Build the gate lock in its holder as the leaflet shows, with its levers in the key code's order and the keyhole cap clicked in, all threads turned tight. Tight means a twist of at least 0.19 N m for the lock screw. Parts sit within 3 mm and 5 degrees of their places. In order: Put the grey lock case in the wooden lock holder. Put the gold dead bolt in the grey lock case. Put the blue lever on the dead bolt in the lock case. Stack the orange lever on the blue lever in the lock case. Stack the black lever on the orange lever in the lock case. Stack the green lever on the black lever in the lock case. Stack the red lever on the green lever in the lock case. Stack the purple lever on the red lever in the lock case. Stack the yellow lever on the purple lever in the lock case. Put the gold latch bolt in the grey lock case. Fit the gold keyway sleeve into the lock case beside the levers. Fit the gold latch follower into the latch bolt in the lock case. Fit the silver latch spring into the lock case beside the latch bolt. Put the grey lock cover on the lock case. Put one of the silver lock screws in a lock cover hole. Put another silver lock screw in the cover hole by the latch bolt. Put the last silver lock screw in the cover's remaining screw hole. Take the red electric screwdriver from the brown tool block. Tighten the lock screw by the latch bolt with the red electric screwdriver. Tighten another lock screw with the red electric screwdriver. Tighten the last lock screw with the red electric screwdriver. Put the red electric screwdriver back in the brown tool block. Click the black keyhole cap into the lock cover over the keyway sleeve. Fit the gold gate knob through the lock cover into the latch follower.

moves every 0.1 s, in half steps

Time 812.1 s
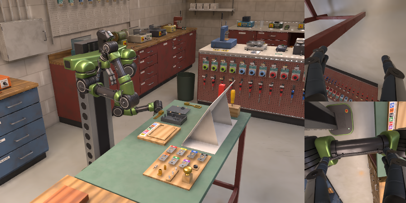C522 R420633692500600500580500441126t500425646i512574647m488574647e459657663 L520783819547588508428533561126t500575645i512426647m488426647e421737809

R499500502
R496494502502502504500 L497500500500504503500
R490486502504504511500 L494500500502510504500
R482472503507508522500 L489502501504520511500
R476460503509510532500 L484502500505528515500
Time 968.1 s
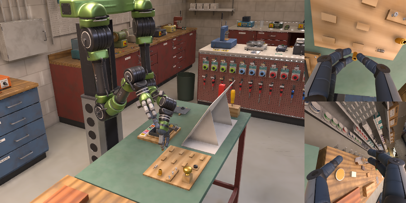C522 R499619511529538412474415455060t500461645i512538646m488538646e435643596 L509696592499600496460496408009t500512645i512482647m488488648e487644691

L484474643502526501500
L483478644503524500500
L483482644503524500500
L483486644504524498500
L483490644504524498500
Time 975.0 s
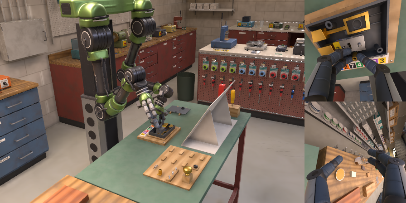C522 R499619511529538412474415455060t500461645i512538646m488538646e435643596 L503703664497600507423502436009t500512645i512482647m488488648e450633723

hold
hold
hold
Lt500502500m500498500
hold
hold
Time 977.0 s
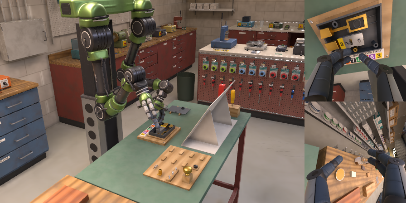C522 R499619511529538412474415455060t500461645i512538646m488538646e435643596 L503695664497600507423502436018t500517645i512482646m488482648e449633724

hold
hold
hold
Lt500509500i500493500m500494499
Lt500516500i500485500m500487499
Lt500519500i500477500m500483499
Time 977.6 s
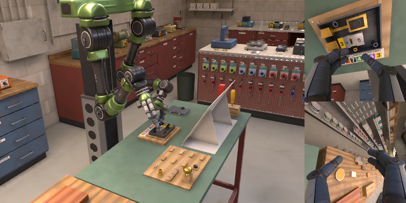C522 R499619511529538412474415455060t500461645i512538646m488538646e435643596 L503695664497600507423502436031t500525646i512477647m488476647e449633724

Lt500523501i500480501m500477500
Lt500528500i500473500m500476501
Lt500531500i500475500m500469500
Lt500528499i500470499m500470499
Li500480499
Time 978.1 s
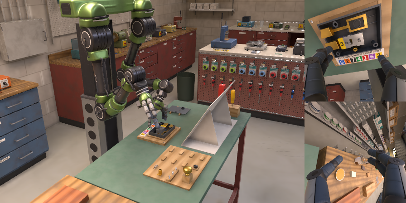C522 R499619511529538412474415455060t500461645i512538646m488538646e435643596 L503695664497600507423502436120t500569646i512433648m488432648e449633724

hold
Lt500503499i500496499
L499498492t500491500i500509500m500509500
L500498473t500488500i500512500m500512500
L500494442498498499500t500488500i500512500m500511500
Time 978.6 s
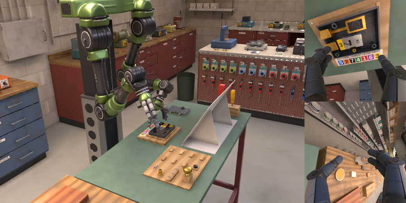C522 R499619511529538412474415455060t500461645i512538646m488538646e435643596 L503695662497600507423503436111t500564646i512437647m488436647e451633724

L501490411498496499500t500489499i500511499m500510499
L501488384498494499500t500489500i500511500m500511500
L500490367498494499500t500488500i500511500m500511500
L499492358497494497500t500488500i500512500m500512500
L498494354t500488500i500512500m500511500
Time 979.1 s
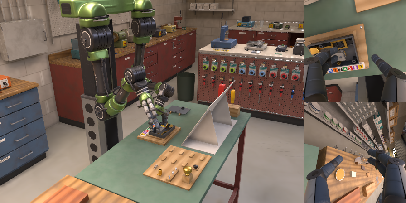C522 R499619511529538412474415455060t500461645i512538646m488538646e435643596 L503693637499600507426504433077t500547646i512453647m488452647e469640720

L498496354496494499500t500488500i500512500m500511500
L495500354t500488500i500512500m500512500
L496502356497494497500t500488500i500512500m500512500
L496504356497494497500t500488500i500512500m500512500
L496504356497494497500t500488500i500512500m500512500
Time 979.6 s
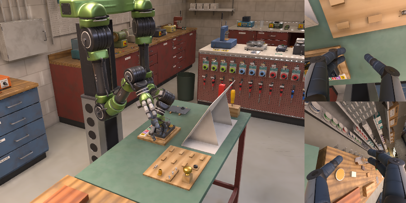C522 R499619511529538412474415455060t500461645i512538646m488538646e435643596 L503694607500600506428504430042t500529646i512471647m488469647e484644699

L498506357497494497500t500495500i500506500m500511500
L499506356496492499500t500495500i500505500m500506500
L499504356496490499500t500498500i500501500m500501500
L501502357493488499500t500493498i500505499m500503499
L501500357493488499500t500499500i500503500m500502500
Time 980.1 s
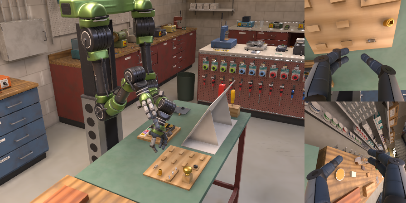C522 R499619511529538412474415455060t500461645i512538646m488538646e435643596 L503695578500600504433504426026t500521645i512478646m488478647e491641674

L502500358493486499500t500496499i500504499m500505499
L502498361492486501500t500502501i500500501m500501500
L505504382492486501500
L503518415494490500500i500499500
L503528452
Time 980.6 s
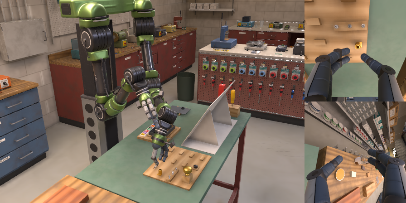C522 R499619510529538412474415455060t500461645i512538646m488538646e435643596 L504697553500600501440501420026t500522646i512479647m488480646e495631651

L503526479497496500500
L501520493
L500514500
L500510503
hold
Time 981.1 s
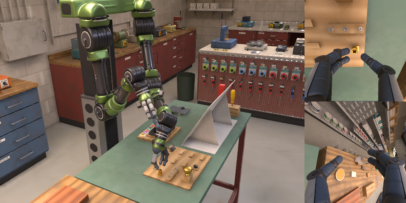C522 R499619511529538412474415455060t500461645i512538646m488538646e435643596 L504701551500600500441500419026t500522646i512479646m488480646e496629648

hold
hold
hold
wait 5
L499504504500492500500
L499510504498484499500
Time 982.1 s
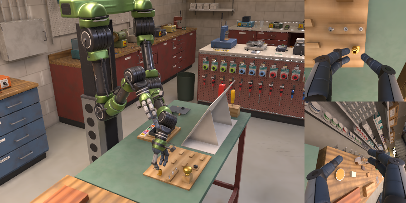C522 R499619511529538412474415455060t500461645i512538646m488538646e435643596 L504701551500600500441500419026t500522646i512479646m488480646e496630648

L497522503498482499500
L497530503500486500500
L497534503
L500530503
L500520503
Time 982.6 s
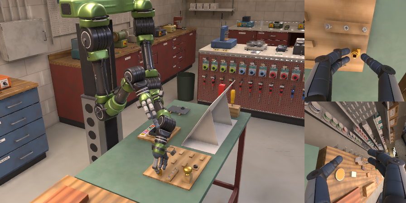C522 R499619511529538412474415455060t500461645i512538646m488538646e435643596 L504708551500600500449500414026t500522646i512479646m488480646e495629648

hold
hold
hold
Lt500495500i500503500m500504500
Li500504500
Lt500495500i500504500m500505500
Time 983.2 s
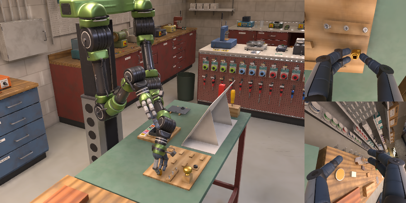C522 R499619511529538412474415455060t500461645i512538646m488538646e435643596 L504708551500600500449500414019t500518646i512481646m488483646e495629648

Lt500496500i500504500m500505500
Lt500497500i500504500
Lt500497499i500501500m500501500
Lt500492497i500505498m500505498
Lt500492497
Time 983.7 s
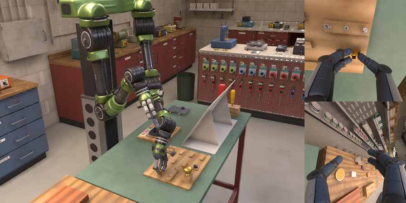C522 R499619511529538412474415455060t500461645i512538646m488538646e435643596 L504708551500600500449500414011t500513645i512485646m488486646e495629648

Lt500495498i500503499
Li500504499
Lt500495498
Li500505498
Lm500505498
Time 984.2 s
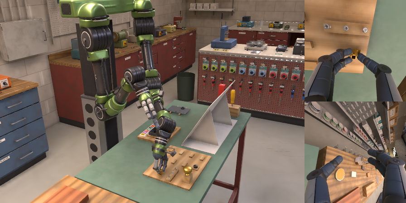C522 R499619511529538412474415455060t500461645i512538646m488538646e435643596 L504708551500600500449500414010t500513645i512485646m488487646e495629648

L499488502
L499472504
L500460518
L504456546498500499500
L510458580
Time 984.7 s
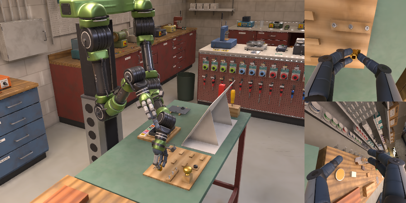C522 R499619510529538412474415455060t500461645i512538646m488538646e435643596 L504703554500600500449500414010t500513645i512485646m488487646e495632652

L514462608497500500500t500494498i500506499
L515466628t500493497i500506498m500506498
L513470639t500492497i500507498m500507498
L511472642500500500500
L508474643500500500500
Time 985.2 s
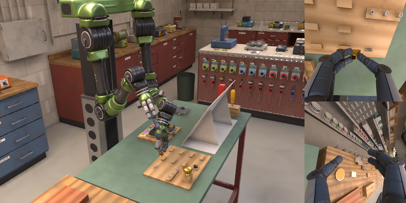C522 R499619511529538412474415455060t500461645i512538646m488538646e435643596 L507696580500600498449498414009t500513644i512486646m488487646e491641677

L508478643m500506498
L507480644500498500500t500493498m500505498
L507484644t500494498i500506498
L507488644
L507492644502498501500t500494498i500505498m500504499
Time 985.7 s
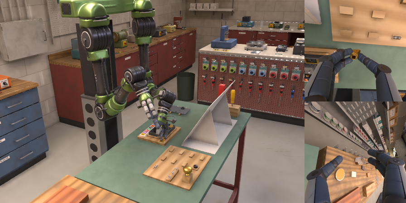C522 R499619511529538412474415455060t500461645i512538646m488538646e435643596 L509693609500600497450497414009t500513645i512486646m488487646e483644702

L509496644t500495498
L512502644
L515508641503500500500
L516514639t500496499i500504499
L520518635504500498500m500503499
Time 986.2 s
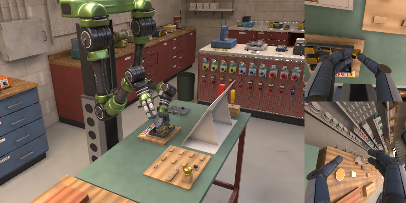C522 R499619511529538412474415455060t500461645i512538646m488538646e435643596 L512694638499600498450498413010t500513645i512486646m488487646e467639719

L517526614
L511536581
L506540548t500497499
L501534523i500503499m500502499
L502524507501502498500
